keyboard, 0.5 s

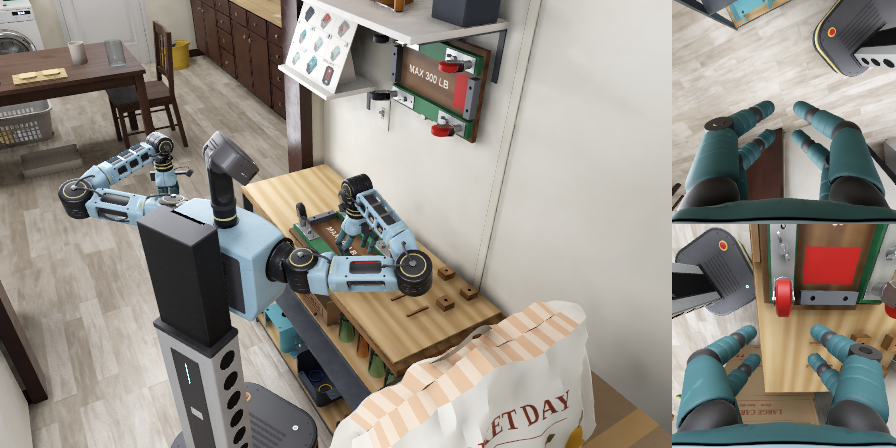R 68 952 1248, 2 100 2, 85 -3 52, 55, tips 18 -36 131, 19 36 131, -19 36 131, -19 -36 131. L -563 965 1534, 0 100 0, 15 0 -99, 19, tips 18 17 131, 19 -18 131, -19 -18 131, -19 17 131. Base. Camera 1129, 0 57 82, 100 -1 0

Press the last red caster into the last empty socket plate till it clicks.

R> d32 r7 s54 j1 L> s1 x1
